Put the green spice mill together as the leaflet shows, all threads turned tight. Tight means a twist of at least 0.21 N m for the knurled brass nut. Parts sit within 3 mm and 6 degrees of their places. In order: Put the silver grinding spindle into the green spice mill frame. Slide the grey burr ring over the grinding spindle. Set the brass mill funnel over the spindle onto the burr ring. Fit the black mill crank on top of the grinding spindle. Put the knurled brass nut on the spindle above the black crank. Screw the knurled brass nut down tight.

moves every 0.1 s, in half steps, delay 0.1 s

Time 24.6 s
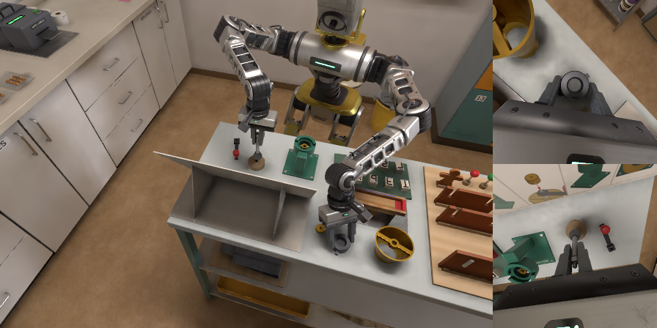C551 R505677417500600499404501528011e483618486 L563702340512589457404500473052e613641407

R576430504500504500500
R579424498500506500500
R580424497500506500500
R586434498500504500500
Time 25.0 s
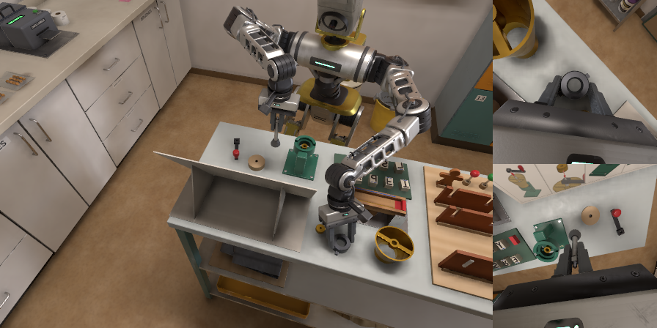C551 R521661418500600499405500531011e493611485 L563702340512589457404500473052e613642407

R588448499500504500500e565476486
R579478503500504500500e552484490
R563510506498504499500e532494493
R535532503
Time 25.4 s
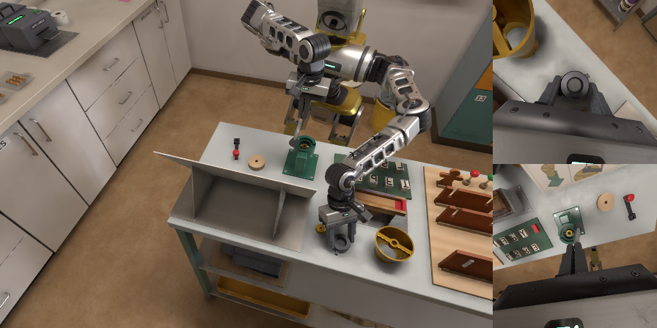C551 R540650418499600499406500534000e506606482 L563702340512589457404500473052e613641407

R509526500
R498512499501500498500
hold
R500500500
